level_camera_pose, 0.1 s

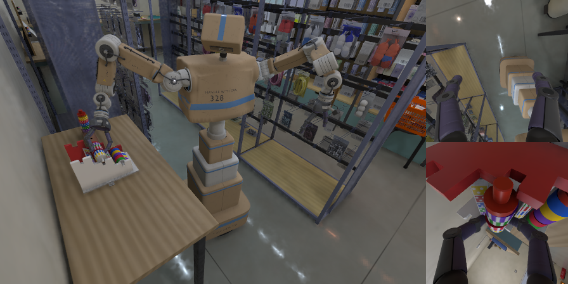R -487 631 752, 7 63 -77, 65 56 52, 38, tips 0 -27 146, 0 28 146. L 506 537 859, 0 100 0, -91 0 -42, 126, tips 0 75 146, 0 -74 147. Base. Camera 772, 3 60 80, 100 -5 0
R378658438507563423565556552038t500500500i500500500 L627634465500600500409500458126t500500500i500500500 B500500500

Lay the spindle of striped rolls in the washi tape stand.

R377650440506566425565555553042t500497500i500503500
